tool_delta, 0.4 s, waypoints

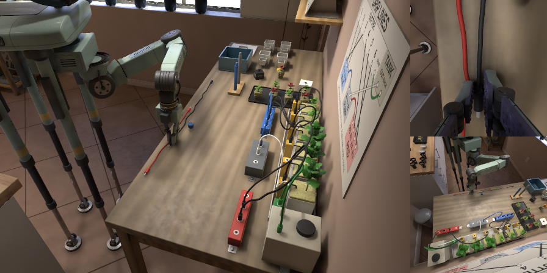R -138 702 862, -1 100 -1, 95 0 -31, 11. Base. Camera 724, -1 63 78, 100 1 0

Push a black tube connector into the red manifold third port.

R463523458499508510489 B500500500
